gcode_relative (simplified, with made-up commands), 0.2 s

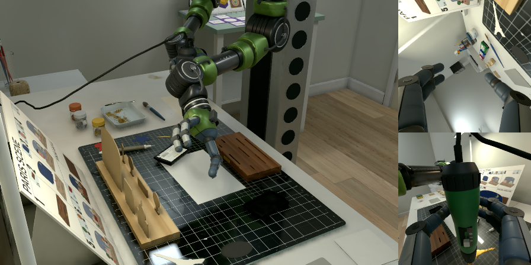R 309 157 203, 57 82 0, 82 -57 0, 42, tips 0 -30 145, 12 30 146, -12 27 145. L 474 547 174, 50 85 -15, -61 22 -76, 75, tips 0 47 146, 12 -46 147, -12 -45 147. Base. Camera 817 1213 634, -40 -78 -47, -89 46 0

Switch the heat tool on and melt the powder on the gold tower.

T1 G91 G1 X1.3 Y0.5 Z-0.1 A0.0 B0.0 C0.0 S27.0
T2 G91 G1 X0.0 Y0.0 Z0.0 A0.0 B0.0 C0.0 S75.6
